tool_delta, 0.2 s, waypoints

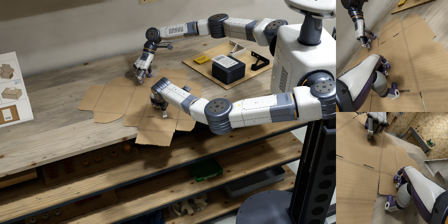R -147 1117 1715, -6 100 -8, -48 -10 -87, 30, tips 14 15 107, 16 77 108, 6 43 74, -10 40 66, -22 39 59. L -55 1122 1467, -2 100 -1, 15 0 -99, 30, tips 16 -16 107, 16 -77 107, 6 -44 74, -10 -40 67, -21 -39 60. Base. Camera 1121, -2 61 79, 100 3 0

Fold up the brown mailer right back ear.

R500509490510501500498t503502499i500500500m500500500r500500500l500500500 L501501517499501500502t503501500i499497503m500499500r500499500l500500499 B500500500
